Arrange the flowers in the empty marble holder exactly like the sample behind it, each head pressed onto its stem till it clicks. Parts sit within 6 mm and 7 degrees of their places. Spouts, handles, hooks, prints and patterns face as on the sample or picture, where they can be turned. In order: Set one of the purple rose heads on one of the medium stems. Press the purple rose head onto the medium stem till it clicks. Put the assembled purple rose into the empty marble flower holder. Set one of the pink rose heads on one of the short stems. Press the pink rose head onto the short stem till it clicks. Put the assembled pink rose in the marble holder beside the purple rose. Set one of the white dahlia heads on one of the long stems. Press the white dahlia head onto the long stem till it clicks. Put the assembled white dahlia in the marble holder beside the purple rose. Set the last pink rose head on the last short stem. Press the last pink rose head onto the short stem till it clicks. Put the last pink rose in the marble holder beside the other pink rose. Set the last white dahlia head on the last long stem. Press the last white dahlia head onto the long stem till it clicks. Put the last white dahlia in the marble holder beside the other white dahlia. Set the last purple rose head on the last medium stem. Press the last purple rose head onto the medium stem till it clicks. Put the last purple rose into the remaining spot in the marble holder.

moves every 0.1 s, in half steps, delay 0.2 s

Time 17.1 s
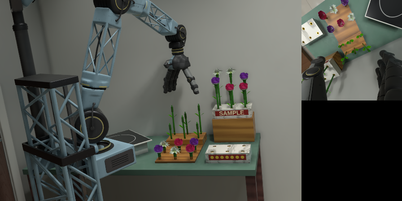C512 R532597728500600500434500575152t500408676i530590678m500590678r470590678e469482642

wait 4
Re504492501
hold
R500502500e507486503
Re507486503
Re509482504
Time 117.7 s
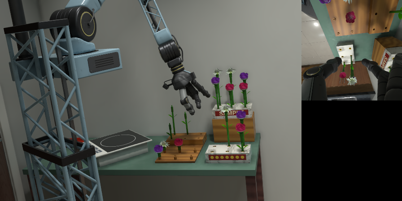C512 R541609681530595491542495590059t500458676i530623659m500540678r470622659e481441722

R476514508501462503500
R475516510499462504500
R473518509499462504500
R473518509499462504500
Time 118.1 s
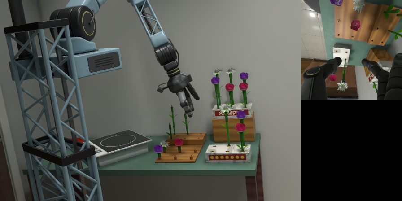C512 R535612683530596499516496599059t500458676i530623659m500540678r470622659e474448730

R473520509499464502500
R472524511499466502500
R464534514499474502500e467558530
R455550517e459564533
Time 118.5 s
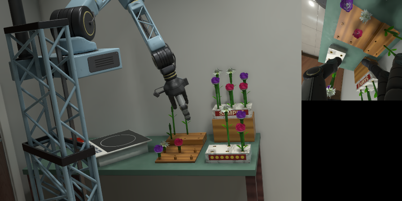C512 R530616685527596506489497599059t500458676i530623659m500540678r470622659e469457735

R452566520e456576535
R456578519e462586532
R472576513e475584525
R483564504e487572516
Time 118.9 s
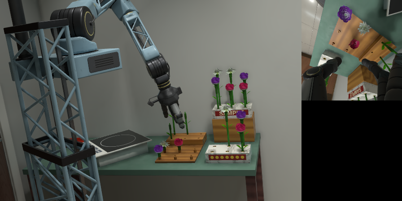C512 R521628689526596507481498598059t500458676i530623659m500540678r470622659e461470742

R493546502
R498528499
R500514500
hold
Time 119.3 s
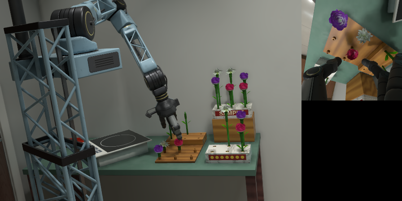C512 R518640691526596507481497598059t500458676i530623659m500540678r470622659e457485746

hold
hold
R501508503
R503518503502498501500
R503526503
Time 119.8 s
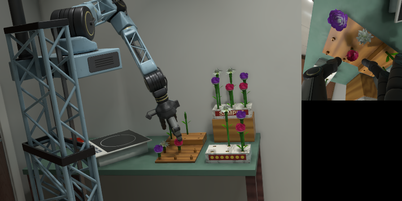C512 R518641691526596508481497598059t500458676i530623659m500540678r470622659e458487747

R501530503
R499528502
R500522500t500502500i500502498m500498500r500503498
R501514498t500505500m500495500
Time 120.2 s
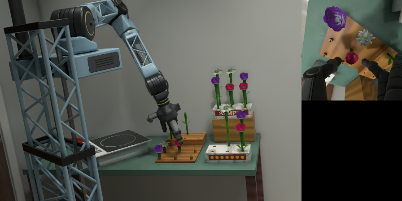C512 R518646691525596508480497598059t500458676i530623659m500540678r470622659e459491747

R501508498
Rt500505500m500494500
Rt500505500m500494500
Rt500505500m500494500
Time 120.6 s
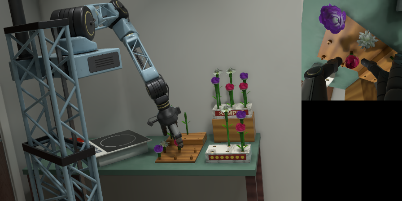C512 R518650691525596508480497598053t500461676i530622660m500537678r470624657e459495747

Rt500505500m500494500
Rt500505500m500494500
Rt500505500m500498500
Rt500503499i500502498m500495498r500499501
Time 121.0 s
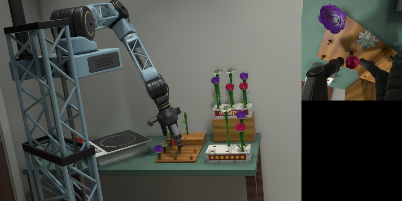C512 R518650691525596509480497598042t500465676i530622660m500531678r470625657e459495747

Rt500503499i500499501m500494498r500494505
Rt500504499i500497503m500492498r500493506
Ri500496503r500492506
Ri500496503r500492506
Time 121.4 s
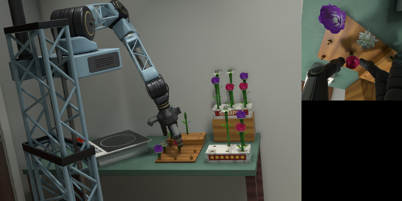C512 R518650691525596509480497598039t500467676i530621660m500529678r470623658e459495747

Rt500505499i500496503r500492506
R500498500i500495504r500493505
R500488500i500494504r500493505
R500474500i500496503e491478501
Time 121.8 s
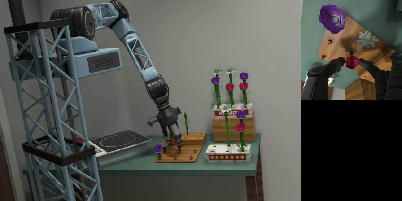C512 R518650691525596509480497598037t500468676i530616664m500528678r470614665e459495747

R499448502
R498426506i500497501r500498501
R498408516i500499501r500498501
R497402525i500498501
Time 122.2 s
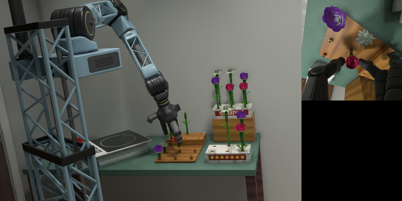C512 R518644692526596509480497598036t500468676i530611668m500528678r470607670e458490747

R492402542i500497502e470370471
R490412558i500500499e464374467
R485426576i500499500e466382461
R486442587t500504499i500499501m500494499e473396459
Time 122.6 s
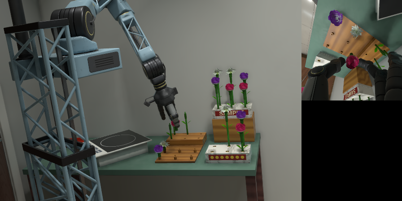C512 R517624697525596509480496598035t500469676i530608670m500527678r470605671e454465742

R483462592e479422466
R480484589e488452476
R484514573i500500499e492496499
R491540550e495532517
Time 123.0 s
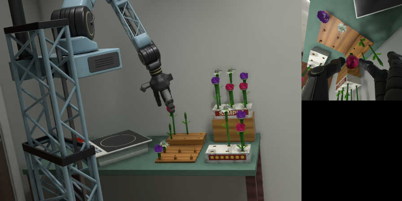C512 R514612714525596509481496598035t500469676i530608670m500527678r470605671e448444735

R494550526e494550528
R498546512i500499501e494552526
R499532504e493540519
R499520497e496526511
